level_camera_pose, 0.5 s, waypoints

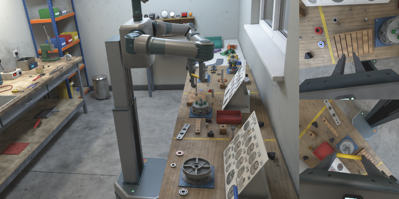R 255 670 1876, 0 100 0, -48 0 88, 99. L 261 825 2123, 0 100 0, -19 0 -98, 29. Base. Camera 953, -4 40 92, 100 10 0
R564668719500600500452500588099 L565706781500600500481500402029 B500500500

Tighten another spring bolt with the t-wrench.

R563670719501600499406501533088
